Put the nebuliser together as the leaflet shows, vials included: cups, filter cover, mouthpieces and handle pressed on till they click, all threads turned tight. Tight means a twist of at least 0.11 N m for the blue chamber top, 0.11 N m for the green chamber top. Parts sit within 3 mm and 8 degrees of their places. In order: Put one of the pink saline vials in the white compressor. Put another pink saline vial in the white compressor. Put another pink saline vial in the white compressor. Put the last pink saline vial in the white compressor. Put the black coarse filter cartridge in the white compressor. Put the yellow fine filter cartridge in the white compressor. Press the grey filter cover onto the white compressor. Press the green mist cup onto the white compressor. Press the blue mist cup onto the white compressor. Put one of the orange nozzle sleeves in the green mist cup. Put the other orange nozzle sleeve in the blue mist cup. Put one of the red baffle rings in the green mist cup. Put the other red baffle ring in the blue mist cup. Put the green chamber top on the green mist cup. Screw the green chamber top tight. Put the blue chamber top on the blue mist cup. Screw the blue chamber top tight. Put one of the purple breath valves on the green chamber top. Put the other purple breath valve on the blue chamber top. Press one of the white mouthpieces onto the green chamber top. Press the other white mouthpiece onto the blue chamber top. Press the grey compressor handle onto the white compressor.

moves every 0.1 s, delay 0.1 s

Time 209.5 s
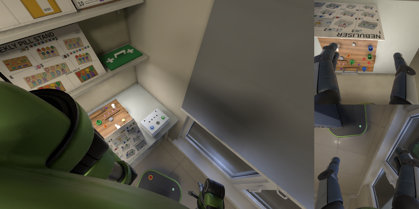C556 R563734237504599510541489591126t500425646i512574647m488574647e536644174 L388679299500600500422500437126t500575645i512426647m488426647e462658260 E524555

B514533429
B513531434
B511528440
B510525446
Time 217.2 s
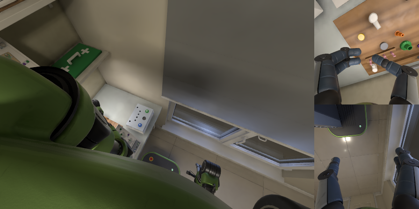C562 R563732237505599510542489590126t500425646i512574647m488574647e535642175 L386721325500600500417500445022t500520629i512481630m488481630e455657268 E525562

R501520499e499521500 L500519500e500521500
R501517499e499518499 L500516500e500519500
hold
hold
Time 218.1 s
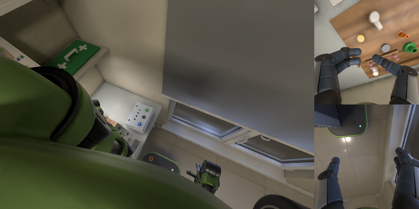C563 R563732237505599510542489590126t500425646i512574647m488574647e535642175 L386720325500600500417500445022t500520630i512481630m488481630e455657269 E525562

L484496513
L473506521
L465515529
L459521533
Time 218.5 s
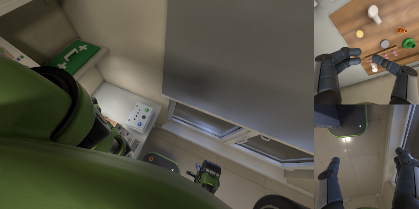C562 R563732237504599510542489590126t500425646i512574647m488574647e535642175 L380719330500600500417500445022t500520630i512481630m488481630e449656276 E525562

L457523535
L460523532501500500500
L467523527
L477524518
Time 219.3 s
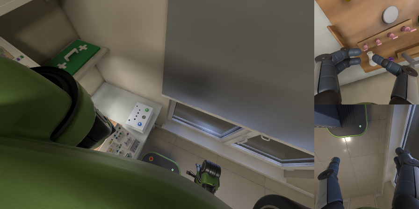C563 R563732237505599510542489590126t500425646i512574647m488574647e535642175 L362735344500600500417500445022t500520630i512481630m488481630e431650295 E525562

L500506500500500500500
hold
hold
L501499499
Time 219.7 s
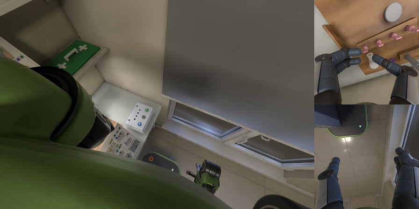C563 R563732237505599510542489590126t500425646i512574647m488574647e535642175 L362737345500600500417500445022t500520630i512481630m488481630e430649295 E525562

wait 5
L501498499
hold
hold
hold
L501507499
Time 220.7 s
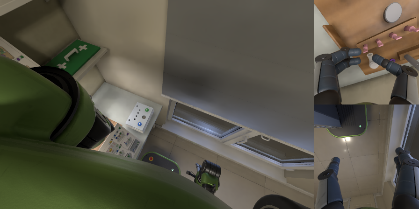C563 R563732237505599510542489590126t500425646i512574647m488574647e535642175 L362737344500600500417500445022t500520630i512481630m488481630e431649295 E525562

L501515499
L500523499
L500526499
L500524499
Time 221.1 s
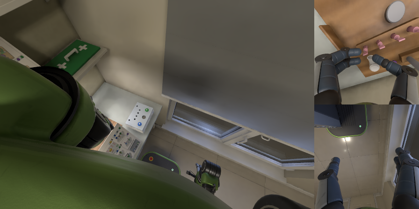C563 R563732237505599510542489590126t500425646i512574647m488574647e535642175 L362742344501600500417500445022t500520630i512481630m488481630e428647298 E525562

L501519499
L501512499
hold
hold
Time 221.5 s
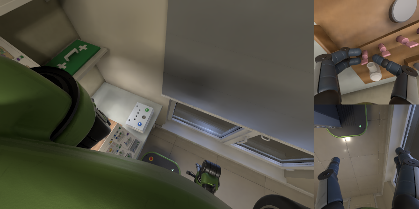C563 R563732237505599510542489590126t500425646i512574647m488574647e535642175 L362748344501600500417500445022t500520630i512481630m488481630e426645301 E525562

Lt500496500i500504500m500504500
Lt500495500i500505500m500505500
Lt500495500i500505500m500505500
Lt500495500i500505500m500505500
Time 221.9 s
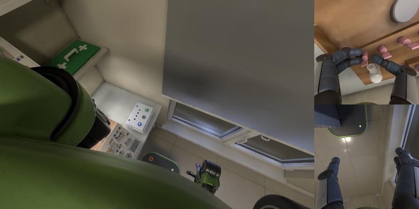C563 R563732237505599510542489590126t500425646i512574647m488574647e535642175 L362749344500600500417500445015t500517630i512484631m488484631e425645301 E525562

Lt500495500i500505500m500505500
Lt500495500i500505500m500505500
Lt500495500i500505500m500505500
Lt500495500i500505500m500505500
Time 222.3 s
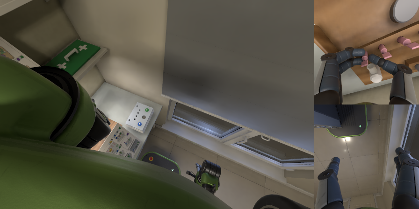C563 R563732237505599510542489590126t500425646i512574647m488574647e535642175 L362749344500600500417500445005t500511630i512490631m488490631e425645301 E525562

Lt500500499i500500499m500505500
Lt500499499i500501499m500501499
Lt500498498i500501499m500501499
hold
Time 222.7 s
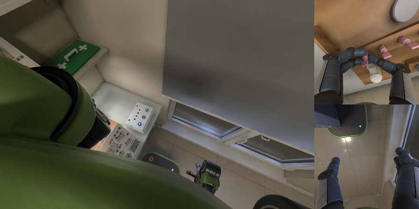C563 R563732237505599510542489590126t500425646i512574647m488574647e535642175 L362749344500600500417500445002t500510630i512491630m488492631e425645301 E525562

Lm500501499
hold
hold
R501498499 L501496500e501498500
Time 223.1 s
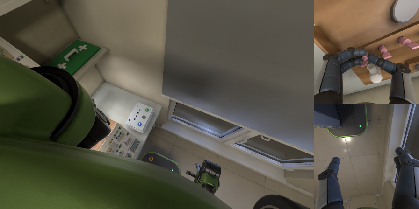C563 R563732237505599510542489590126t500425646i512574647m488574647e535642175 L362749344500600500417500445001t500510629i512491631m488491631e425645301 E525562

R501492499e500492500 L501490500e501492500
R501485499e500485500 L501484500e500485500
R501482499e500481500 L501481499e500481500
R501486499e500485500 L500485499e500484500
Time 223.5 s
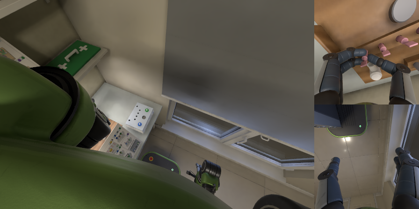C563 R563732237505599510542489590126t500425646i512574647m488574647e535641175 L362748344500600500417500445001t500510629i512491631m488491631e426645301 E525562

Le500491500
hold
hold
hold
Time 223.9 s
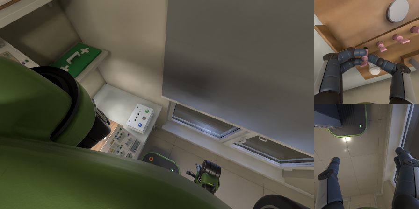C563 R563732237505599510542489590126t500425646i512574647m488574647e535642175 L362748344500600500417500445001t500510629i512491631m488491631e425645301 E525562

L501499499
hold
L501497499
L501492499
L501484499
L502472500
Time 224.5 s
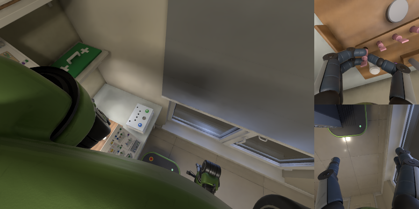C563 R563732237505599510542489590126t500425646i512574647m488574647e535642175 L362747344500600500417500445001t500510629i512491631m488491631e427646300 E525562

L506464500
L517463502
L532468503
L550476506500499500500
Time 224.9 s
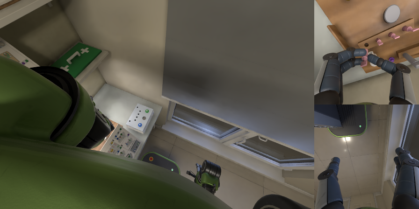C563 R563732237505599510542489590126t500425646i512574647m488574647e535642175 L364737345500600500417500445001t500510629i512491631m488491631e434651293 E525562

L565483509
L576487511
L581489512500499500500
L583489512500498500500
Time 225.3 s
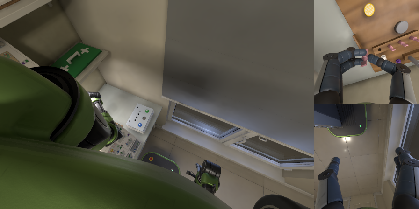C563 R563732237505599510542489590126t500425646i512574647m488574647e535642175 L384731348500600500417500444001t500510629i512491631m488491631e445654286 E525562

L583489512
L583489512
L583490512500498499500
L584490512
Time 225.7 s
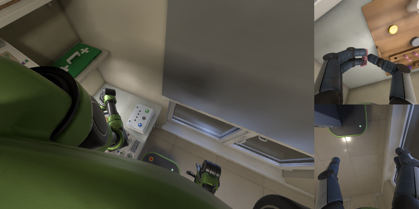C563 R563732237505599510542489590126t500425646i512574647m488574647e535642175 L411728352499600500418499443001t500510629i512491631m488491631e452656281 E525562

L584490512501499499500
L583492511503501499500
L581494510506502499500
L575497509508503498500
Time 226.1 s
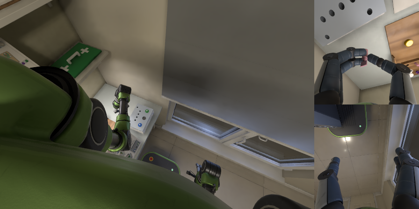C563 R563732237505599510542489590126t500425646i512574647m488574647e534642175 L437725356499600502418500442001t500510629i512491631m488491631e456656279 E525562

L566500508508503497500
L553508507505502497500
L540516506500500497500
L525520505497498499500
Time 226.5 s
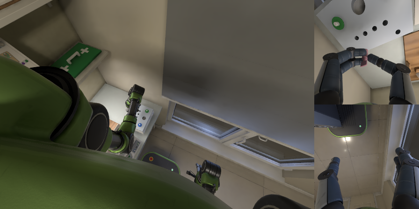C563 R563732237505599510542489590126t500425646i512574647m488574647e534642175 L458725359500600509417505445001t500510629i512491631m488491631e458656280 E525562

L514520503494496500500
L506515501493496501500
L502509500494497501500
L500504500496498501500
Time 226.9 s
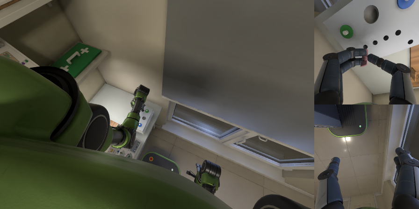C563 R563732237504599510542489590126t500425646i512574647m488574647e534642175 L463731360500600503419502441001t500510629i512491631m488491631e459655287 E525562

hold
L500500499499499500500
hold
hold
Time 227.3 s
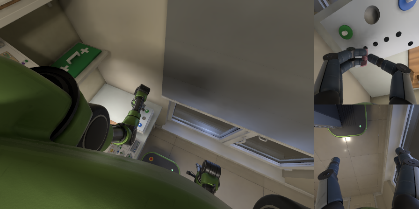C563 R563732237504599510542489590126t500425646i512574647m488574647e534642175 L463732360499600500420500440001t500510629i512491631m488491631e460654289 E525562

hold
hold
hold
L499500499
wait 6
L500500499500501499500
L500501499501502498500
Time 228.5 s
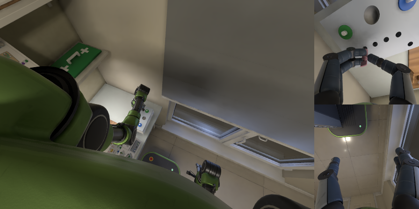C563 R563732237504599510542489590126t500425646i512574647m488574647e534642175 L462732360500600500420500440001t500510629i512491631m488491631e460654288 E525562

L500501499502502497500
L500501499502502497500
L500502499
L500504499501501498500
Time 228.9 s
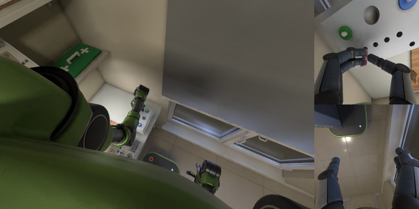C563 R563732237504599510542489590126t500425646i512574647m488574647e534642175 L462733360503600502419503442001t500510629i512491631m488491631e459655287 E525562

L500506499
L500506499
L500506500
L500506500
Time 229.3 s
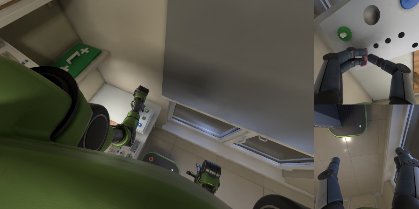C563 R563732237504599510542489590126t500425646i512574647m488574647e534642175 L463735359504600502418504442001t500510629i512491631m488491631e459655287 E525562

L500506500
L500506499
L500506499
L500506499
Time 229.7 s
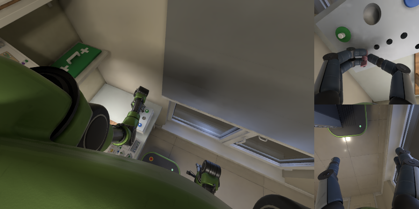C563 R563732237504599510542489590126t500425646i512574647m488574647e534642175 L463737360504600502418504442001t500510629i512491631m488491631e459655288 E525562

L500506499
L500506499
L500504499
L500503499
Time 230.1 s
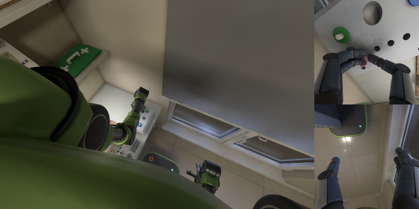C563 R563732237504599510542489590126t500425646i512574647m488574647e534642175 L463739360504600502418504442001t500510629i512491631m488491631e459654289 E525562

L500502499
hold
hold
hold
L500501499
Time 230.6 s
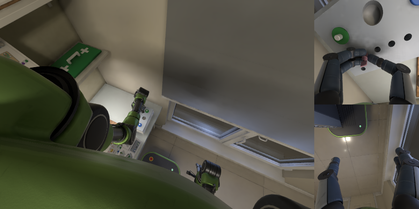C563 R563732237504599510542489590126t500425646i512574647m488574647e534642175 L463740360504600502418504442001t500510629i512491631m488491631e459654289 E525562

L500502499t500500499i500500499m500500499
L500503500t500503500i500497500m500496500
L499503500t500506500i500495500m500494500
L499502499t500506501i500495501
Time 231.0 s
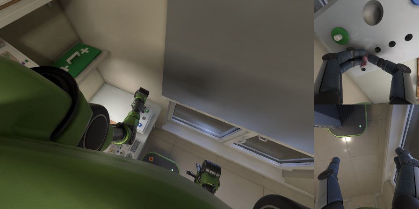C563 R563732237504599510542489590126t500425646i512574647m488574647e534642175 L463740360504600502418504442005t500511628i512489630m488489630e460654289 E525562

L499500499t500506502i500496501m500496501
L499499499t500506502i500498500m500498500
Lt500506503
hold
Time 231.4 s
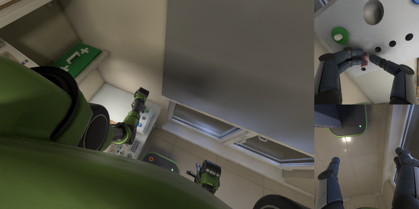C563 R563732237504599510542489590126t500425646i512574647m488574647e534642175 L463740360504600502418504442013t500516628i512485631m488485630e459654289 E525562

hold
hold
L500492498t500508502i500496500m500496500
L500482498t500509502
L500468499503501499500t500506501i500496500
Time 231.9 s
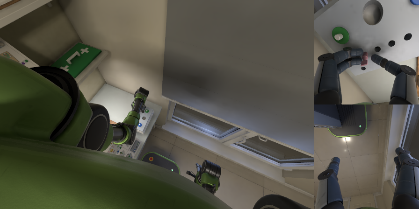C563 R563732237504599510542489590126t500425646i512574647m488574647e534642175 L463738360504600502418504442022t500522631i512483631m488483630e459655288 E525562

L498459498505503499500t500499499
L492458497507504499500t500497499
L483464494506505499500
L467475491501504500500
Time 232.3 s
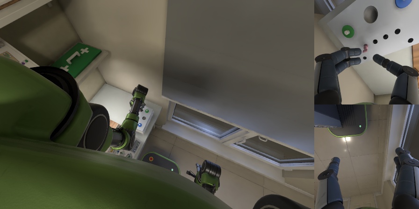C563 R563732237504599510542489590126t500425646i512574647m488574647e534642175 L461726359505600508416509446023t500521630i512481631m488481630e458656280 E525562

L451487489495505502500t500499500
L436497486493510503500
L426504484494517503500
L420508481497524503500
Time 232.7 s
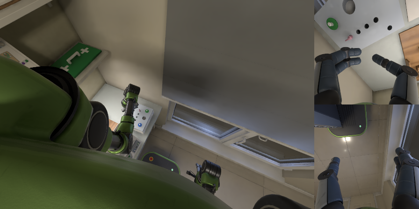C563 R563732237504599510542489590126t500425646i512574647m488574647e534642175 L443723355504600503411505454022t500520630i512481631m488481630e455656276 E525562

L418510480499528502500
L417510479500530503500
L417510479500530503500
L417510479500530503500
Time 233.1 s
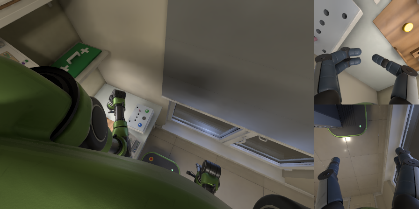C563 R563732237504599510542489590126t500425646i512574647m488574647e534642175 L416726350504600500401504484022t500520630i512481631m488481630e455657271 E525562

L417511480501530503500
L417511480501530503500
L418510481501530503500
L420509481501528503500
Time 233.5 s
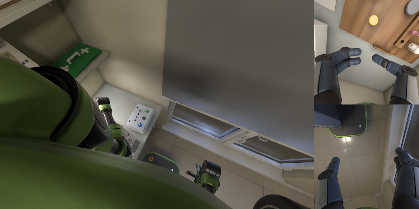C563 R563732237504599510542489590126t500425646i512574647m488574647e534642175 L390730344503600499402503517022t500520630i512481631m488481630e453657271 E525562

L423509482502525503500
L428510483502520503500
L435512485502514503500
L449517488501509502500
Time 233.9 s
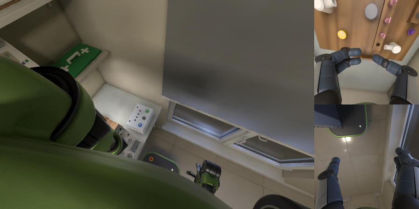C563 R563732237504599510542489590126t500425646i512574647m488574647e535642175 L367734339501600500409501541022t500520630i512481631m488481630e445656277 E525562

L464521491
L480522494
L491519497
L497512499
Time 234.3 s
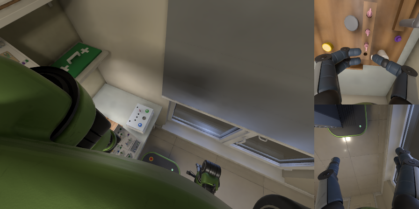C563 R563732237505599510542489590126t500425646i512574647m488574647e535642175 L357741336501600501410500544022t500520630i512481631m488481630e438654281 E525562

hold
L500502500
hold
hold
